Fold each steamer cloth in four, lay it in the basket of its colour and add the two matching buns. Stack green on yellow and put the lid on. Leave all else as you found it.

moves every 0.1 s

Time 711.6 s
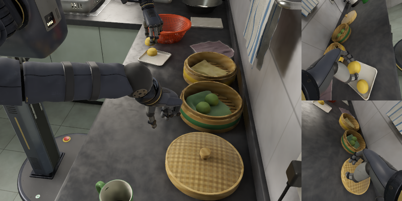C539 R505624383500600500567500574033t515523624i524570625m507571625r490540566l479539560e420557335 L500633528501600500458500591041t516482624i523426625m506426625r490459561l479460555e433564603

L541491475500495501500
L543497473500495500500e547490476
L543499473500495499500t500493499i500504499m500504499e545491473
L543499473500495499500e541494472
L543499473500495499500e538496470
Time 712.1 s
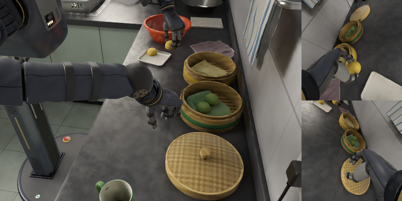C539 R505625383500600500567500574033t515523624i524570625m507571625r490540566l479539560e420557335 L523631513500600500450500586040t516482624i524427625m506427625r490459561l479460555e457559590

L543500473500495499500e536499468
L543500473500494500500e533499466
L543500473500494499500e531501464
L543500473500495499500e528504463
L543501474500495499500e527506460
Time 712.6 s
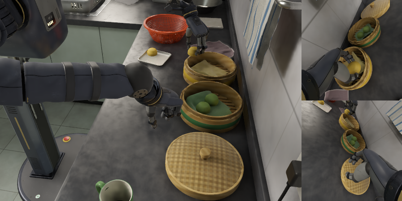C539 R505624383500600500567500574033t515523624i524570625m507571625r490540566l479539560e420557335 L547631498499600500441500581040t516482624i524427625m506427625r490459561l479460555e476560571

L539505477500495499500e523508461
L526512485
L512516494500498499500
L503511500
L500504501500500499500
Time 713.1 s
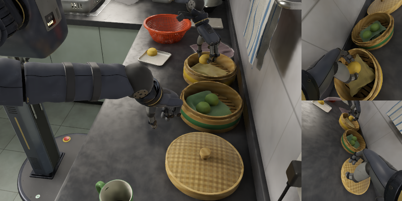C539 R505625383500600500567500574033t515523624i524570625m507571625r490540566l479539560e420557335 L557636492500600500438500578039t515482624i524427625m506427625r490459561l479460555e483565558

hold
hold
L500510500
L500520500
L500525500
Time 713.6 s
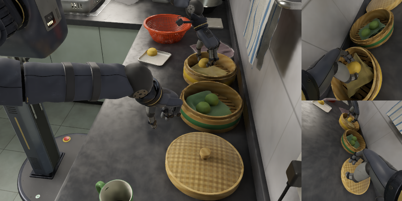C539 R505625383500600500567500574033t515523624i524570625m507571625r490540566l479539560e420557335 L557642492500600500438500578039t516482624i524427625m506427625r490459561l479460555e483568557

L500523500
L500520500
L500516500
L500509500
hold
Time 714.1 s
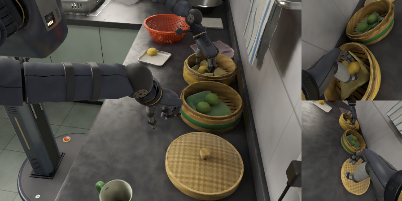C539 R505625383500600500567500574033t515523624i524570625m507571625r490540566l479539560e420557335 L557651492500600500438500578039t516482624i524427625m506427625r490459561l479460555e483574555

hold
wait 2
Lt500495500i500502501
L500499500t500502500i500496501m500496500r500500502l500500501
L500498500t500509500i500489500m500489500l501502503
L499497500t500511500i500487500m500487500l500501504
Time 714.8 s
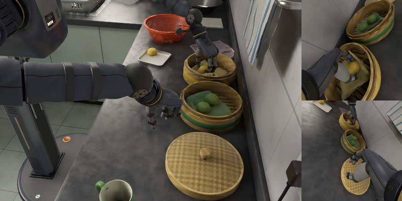C539 R505625383500600500567500574033t515523624i524570625m507571625r490540566l479539560e420557335 L557650492500600500438500578042t515482624i524426626m506425625r490459562l478460556e483574555

L499489500r500500502l501501503e500489502
L500478501r500500502l500500502
L498467502r500500502
L494462505500501500500r500500502
L484467515500503500500
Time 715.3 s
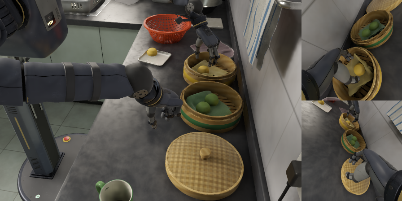C539 R505625383500600501567500574033t515523624i524570625m507571625r490540566l479539560e420557335 L556637493501600500438500579064t515493624i524414626m506414625r490459565l478461560e482565560

L472478526500505500500e480484536
L464490533500506501500e475490540
L461499536500506501500e470496541
L460502537500506501500e466501541
L460502537500507501500e466504537
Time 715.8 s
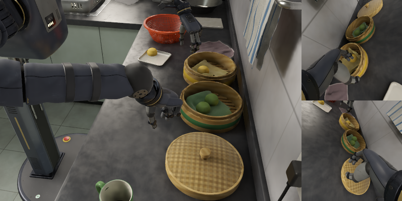C539 R505625383500600501567500574033t515523624i524570625m507571625r490540566l479539560e420558335 L537631511501600500447500585064t515493624i524414626m506413625r490459566l478461560e467561581

L460502537500507501500e462502535
L460504537500507501500
L460503537500507501500
L460502537500506501500
L460504537500506500500
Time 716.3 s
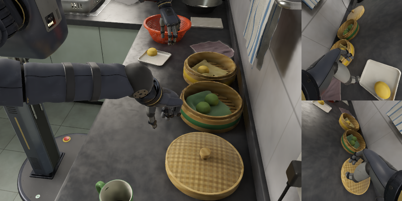C539 R505625383500600501567500574033t515523624i524570625m507571625r490540566l479539560e420558335 L515632531501600500457500590064t515493624i524414626m506413625r490459566l478461560e445564598

L461507536500507500500
L468518530500506501500
L477530522500504501500
L488532512
L496526504
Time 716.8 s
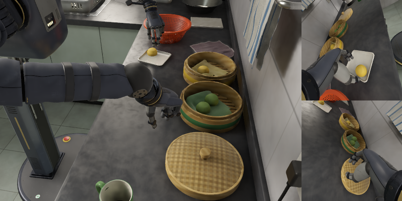C539 R505624383500600500567500574033t515523624i524570625m507571625r490540566l479539560e420558335 L500643545501600500465501594064t515493624i524414626m506413625r490459566l478461560e430567604

L499515501
L500504500
hold
hold
hold
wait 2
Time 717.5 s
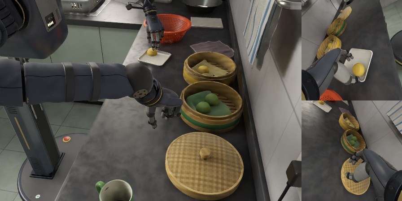C539 R505625383500600500567500574033t515523624i524570625m507571625r490540566l479539560e420558335 L500647545501600500465500594064t515493624i524414626m506413625r490459566l478461560e431568604

hold
hold
L501506499
L500512500500501501500e508499498
L500515500e508500497
L500515500e507501498
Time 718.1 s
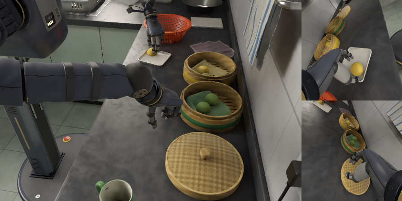C539 R505625383500600500567500574033t515523624i524570625m507571625r490540566l479539560e420557335 L500652545500600500466500594064t515493624i524414626m506413625r490459566l478461560e434568603

L499514500
L500510500
L500506500
hold
hold
Lt499495500i500504500m500504500
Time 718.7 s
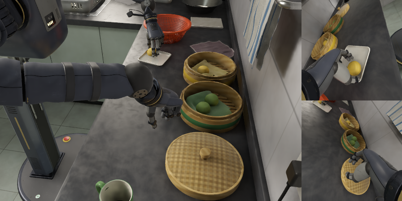C539 R505625383500600500567500574033t515523624i524570625m507571625r490540566l479539560e420557335 L500656545500600500466500594064t515493624i524414626m506414625r490459566l478461560e436568602

Lt500487500i500511500m500512500
Li500512500m500512500
Lt500489500i500512500m500512500
Lt500499500i500502500m500499500
Lt500496499i500501499m500501499
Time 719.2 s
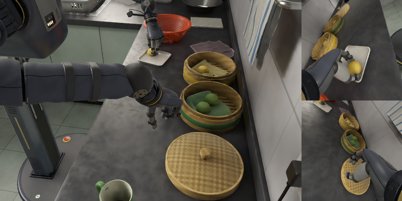C539 R505625383500600500567500574033t515523624i524570625m507571625r490540566l479539560e420557335 L500656545500600500466500594045t515484625i524425626m506424626r490459566l478461560e436568602

Lt500493499i499501499m500502499r500500498l500500498
Lt500492499i499504499m500505499r500500497l501500497
L500498500
L500489500r500500497l501499498
L500476500l500499498
L500463500t501493499r500499498
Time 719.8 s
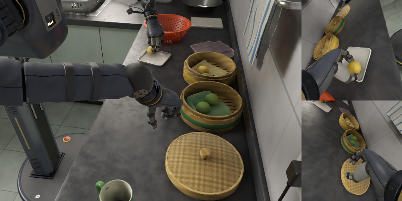C539 R505625383500600500567500574033t515523624i524570625m507571625r490540566l479539560e420557335 L501651545500600500466500594042t515482624i523425625m506425625r490459562l479460556e434567603

L503456498500499500500
L513458491500498500500
L525466483500497500500
L536480477500495501500i500504500e535492486
L543493473500494501500e544491480
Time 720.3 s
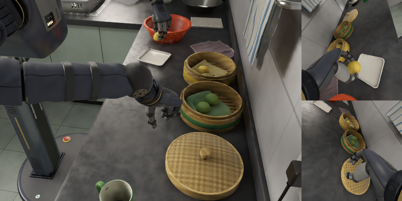C539 R505624383500600500567500574033t515523624i524570625m507571625r490540566l479539560e420557335 L510632539500600500461500592041t515482624i523425625m506425625r490459561l479460555e439564601

L545499471500494500500
L545500470500494499500
L545500470500494499500t500493499i500504499m500504499
L545500471500494499500
L545500471500494499500e538497465
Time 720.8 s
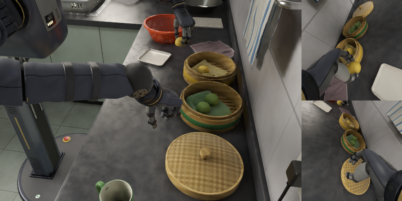C539 R505624383500600500567500574033t515523624i524570625m507571625r490540566l479539560e420557335 L535631522499600500451500587040t515482624i524426625m506426625r490459561l479460555e462563586

L545500471500494499500
L545500471500494499500
L545501471500493499500
L545502471501493499500
L542504473501494499500e525508450
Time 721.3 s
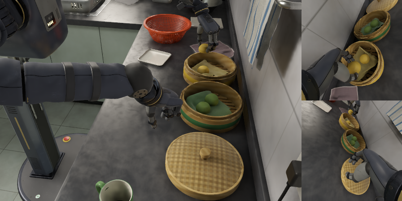C539 R505624383500600500567500574033t515523624i524570625m507571625r490540566l479539560e420557335 L560632506499600500441499581040t515481624i524427625m506426625r490459561l479460555e480565563

L528511482
L512518493500498499500
L504513500
L501504502
hold
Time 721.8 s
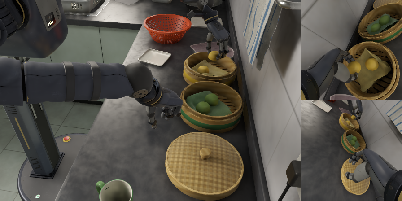C539 R505624383500600500567500574033t515523624i524570625m507571625r490540566l479539560e420557335 L568637501500600500438500578040t515481624i524427625m506426625r490459561l479460555e485570552

hold
L500510500
L500520500
L500524501
L500522501
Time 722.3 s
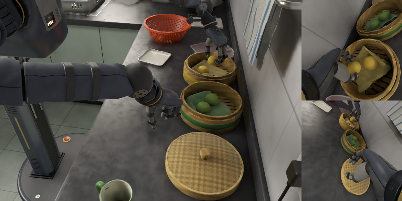C539 R505625383500600500567500574033t515523624i524570625m507571625r490540566l479539560e420557335 L568644501500600500438500579039t515481624i524427625m506426625r490459561l479460555e485574550

L500519500
L500516500
L500509500
hold
hold
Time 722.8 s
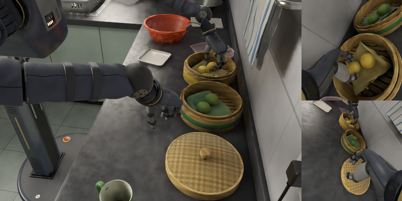C539 R505625383500600500567500574033t515523624i524570625m507571625r490540566l479539560e420557335 L568651501500600500438500579039t515481624i524427625m506426625r490459561l479460555e485579548

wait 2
Lt501495500i500502500
R501500501 L500499500t500498500i500501500m500501500
Lt500501500i500499500m500499500
R502500501500499499500 L499498501t500502500i500498500m500498500
R508502504499496497500 L499493501t500504500i500496500m500496500
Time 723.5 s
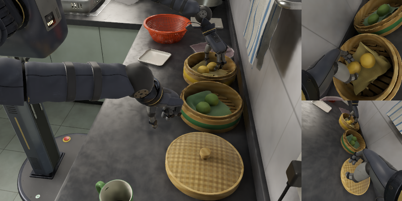C539 R506625383500600500567500574033t515523624i524570625m507571625r490540566l479539560e420557335 L568650501500600500438500579041t515482624i524426625m506426625r490459561l479460555e485578549

R515503509498492494500 L500487500t500505500i500494500m500494500r500500502l500500501
R522504513497489491500 L500479499i500494500r500501503l500501502e501484505
R527505514497487489500 L499473499500501500500t500503500l500501503e500479507
R528506514497486488500 L497471494501502499500r500501503
R528506514496486488500 L493474486501504499500m500499500r500500502
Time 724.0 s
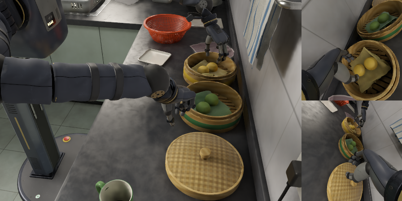C539 R519627390517598497549494587033t515523624i524570625m507571625r490540566l479539560e431560340 L568638500501600501439500579053t515487624i524419625m506419625r490460564l478461558e485570552

R527506514496487488500 L487482477501507498500r500500502l501500502
R527505514497487488500 L484492470501509497500
R527505513497486488500 L482498466502510496500
R527506513496486488500e520512514 L482500465502510496500e504492492
R527506513497487489500 L481501465502510497500e504493489
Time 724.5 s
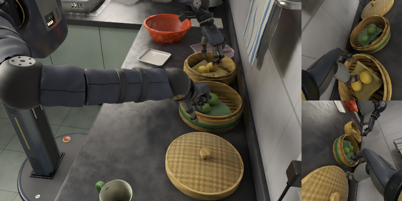C539 R535630397539592498523492597033t515523624i524570625m507571625r490540566l479539560e442567347 L559634484507600503453501588054t515488624i524419625m507419625r490460566l479461560e485565551

R527506514497487489500 L481501465502511497500e504496488
R527506514496486488500 L482501465502511496500e504495486
R528506514496486488500 L482502466501510496500
R528507513497486488500 L482503468501509497500
R528507512497487489500 L485504472501508497500
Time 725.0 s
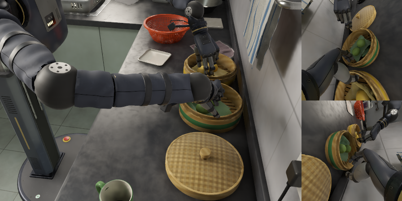C539 R551633405558582506495497600033t515523624i524570625m507571625r490540566l479539560e454577358 L550635465515599504471500596054t515488624i524419625m507419625r490460566l479461560e487563543

R520512510497491492500 L491508483501505498500
R511515506498495495500 L497511494
R504510502 L499507499
L499502500
R500500500500500499500
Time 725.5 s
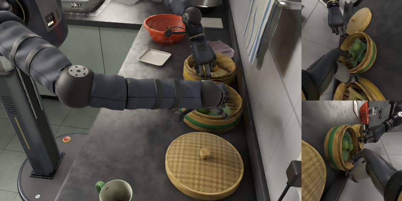C539 R557638408563577509486500599033t515523624i524570625m507571625r490540566l479539560e458583365 L547638461517598505475500597054t515488624i524419625m507419625r490460566l479461560e488565540

hold
hold
R500502500 L500503500t500495500i500504500m500504500
R500504500 L500505500t500489500i500511500m500511500
R500505500 L500505500500501500500t500495500i500502500m500502500l500500499
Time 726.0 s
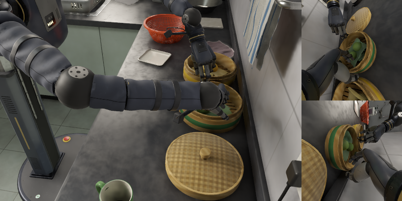C539 R557639408564576509486500599033t515523624i524570625m507571625r490540566l479539560e458584365 L547639461517598505475500597050t515486624i524421625m506421625r490460566l479461560e488565540

R501505500 L501505500i500502500m500502500l500500499
R501506500 L501506501t500497500i500504500m500504500l500500499
R500507500e501500502 L500508501t500497500i500505500m500505500l500500501
R500511499 L500512500t500496500i500505500m500505500l500500501
R500515500 L500515500t500497500m500501500
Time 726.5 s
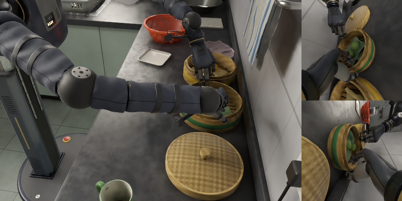C539 R558643408564576509486500599033t515523624i524570625m507571625r490540566l479539560e459585367 L548644461517599504476500597034t515478624i524429625m506429625r490460566l479461560e488569540

R499517500 L500516500t500492498i499504499m500504499r500500498l500500498
R500514500 L500514499t500498500i500501500m500501500r500500499l501500500e500505496
R500508500 L499508499t500501500i500499500r500500501
R500502500 L500502500m500498501r500500501l500500501
hold
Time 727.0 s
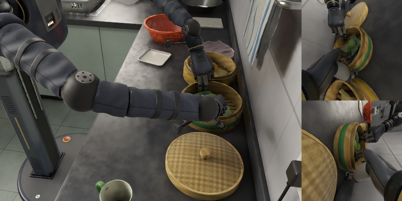C539 R558649408564576509486500599033t515523624i524570625m507571625r490540566l479539560e459589369 L548650461517598504476500597030t515476624i524430625m506430625r490460566l479461560e488572538

hold
Rt500504500i500496500m500496500 Lt500496500i500503500m500504500
Rt500505500i500495500 Li500504500m500505500
Rm500495500 Lt500496500i500504500m500506500
Rt500504500i500495500m500495500 Lt500496500i500504500m500505500
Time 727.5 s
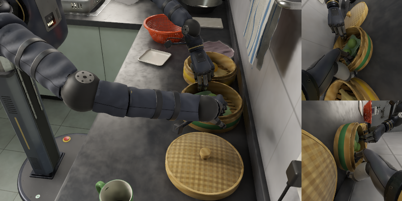C539 R558649408564576509486500599023t516527624i524566625m507566625r490540566l479539560e459589369 L548650461517598504476500597023t515473624i524434625m506435626r490460566l478461560e488572538

Rt500504500i500495500m500495500 Li500504500m500506500
Rt499504500i500495500m500495500 Lt500497500i500504500m500506500
Rt499504500i500495500m500495500 Lt500497500i500504500m500506500
Rt500504500i500495500m500495500 Lt500497500i500504500m500506499
Rt500504500i500495500m499500500 Lt500496500i500504500m500506499
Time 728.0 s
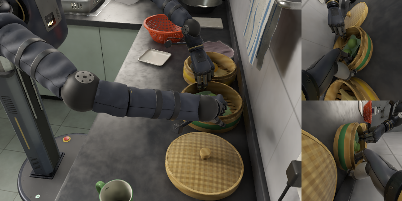C539 R558649408564576509486500599012t515533624i524559626m507560626r490540566l479539560e459589369 L548650461517598504476500597013t516468624i524439625m507442626r490460566l478461560e488572538

Rt500505500i500499500m500501500 Lt499496500i500505500m500501499
Rt501507498i499496498m500496498 Lt499496500i500505500
Rt502520492i498489495m499488495r500500498l500500498 Lt499500500i500501500m500502499
Rt504532484i496481492m499482491r500500497l501500497 Lt501486496i498506498m499509497r500500499l501500499
Rt505534482i496480492m499482491 Lt503473488i497512494m499515493r500500497l501500497
Rr500500497l501501497 Lt505464482i496518492m498519490
